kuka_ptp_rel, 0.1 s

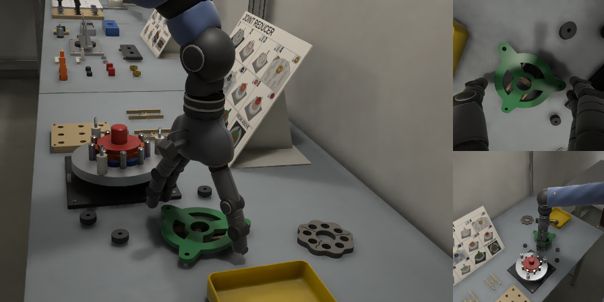R joints 1 130 -17 111 -60 31 10, 515 -712 34, 0 1 -100, -22 97 1, 152, tips 0 -92 176, 15 90 178, -15 91 178. Torso joints 411. Base. Camera 140 -1259 450, 56 72 -41, 81 -58 8

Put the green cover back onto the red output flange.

PTP_REL {A1 0.05, A2 -0.18, A3 -0.18, A4 0.11, A5 0.07, A6 -0.26, A7 0.00}
